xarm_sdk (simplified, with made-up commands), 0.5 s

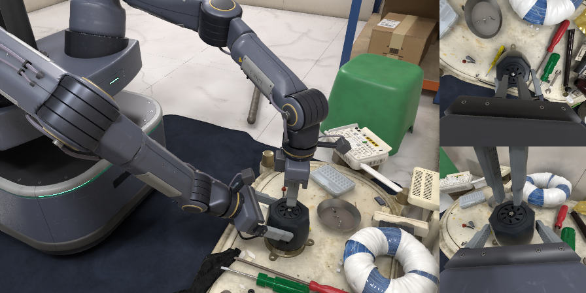R 622 45 142, 70 52 -49, 59 -80 0, 99. L 640 59 208, 0 0 -100, 30 -95 0, 20. Camera 784 -571 790, -37 72 -58, 89 46 0
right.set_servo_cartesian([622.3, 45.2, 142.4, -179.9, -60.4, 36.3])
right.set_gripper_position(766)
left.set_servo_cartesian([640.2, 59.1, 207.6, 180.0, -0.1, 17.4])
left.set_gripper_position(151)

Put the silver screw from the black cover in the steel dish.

right.set_servo_cartesian([622.5, 45.5, 139.8, -179.6, -60.0, 35.9])
right.set_gripper_position(707)
left.set_servo_cartesian([639.6, 58.8, 181.7, 180.0, -0.1, 17.4])
